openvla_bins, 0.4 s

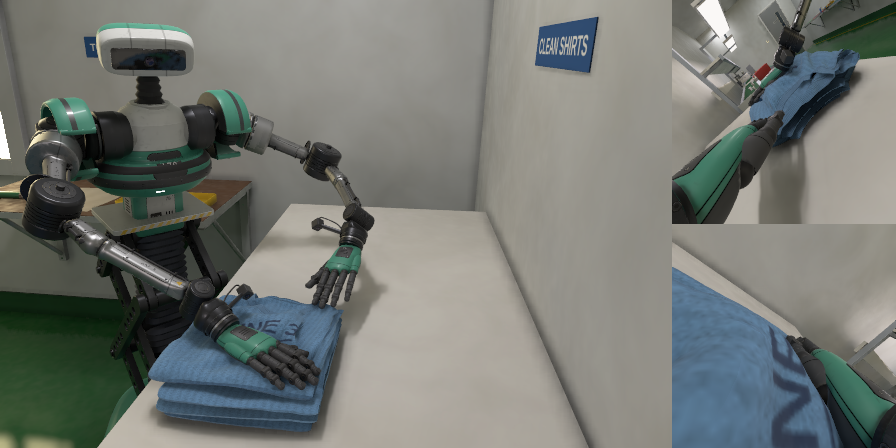R -106 298 924, 34 94 9, 77 -22 -60, 28, tips 51 105 74, 27 143 97, 4 153 102, -18 145 97, -40 123 85. L -7 183 1195, -9 99 10, 32 -6 95, 28, tips 55 -104 74, 26 -140 101, 5 -153 102, -17 -144 97, -40 -121 87. Base. Camera 589, 0 -95 -32

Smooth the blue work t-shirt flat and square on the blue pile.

126 113 123 130 130 129 76 128 128 128 128 128 128 128 128 128 128 128 128 128 128 128 127 113 122 129 130 127 75 128 128 128 128 125 125 128 128 128 128 128 128 128 128 127 128 128 128
